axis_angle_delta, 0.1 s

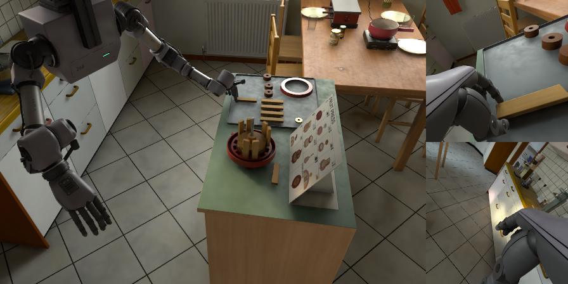R 592 -425 1182, 0 0 -100, 100 0 0, 96, tips 15 -12 123, 26 105 124, 5 106 125, -16 106 122, -40 102 103. L 304 650 820, 20 13 -97, 64 -77 3, 16, tips 15 -25 124, 22 -67 126, 5 -44 74, -11 -40 66, -27 -38 59. Base. Camera 1206 -638 1929, -47 57 -67, 78 62 -3

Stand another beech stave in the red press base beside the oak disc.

right position: 0.0 0.0 0.0
left position: 0.0 0.1 -0.3; rotation: 0.79 -0.47 -0.39 0.2; gripper: 1.0; thumb: 0.0 -0.3 0.1; index: -0.1 0.6 0.0; middle: 0.0 0.0 0.0; ring: 0.0 0.0 0.0; little: 0.0 0.0 0.0
base: 0.0 0.0 0.0
